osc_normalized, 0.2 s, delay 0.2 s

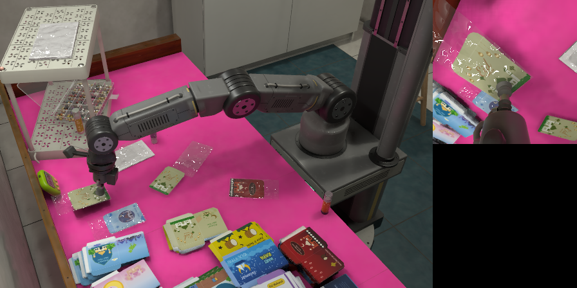R 750 -71 35, 17 -2 -98, -58 -81 -9, 0. Base. Camera 880 796 953, -36 -65 -67, -87 49 0

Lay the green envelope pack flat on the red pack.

[0.000, 0.000, 0.000, 0.000, 0.000, 0.000, 1.00, 0.000, 0.000, 0.000]
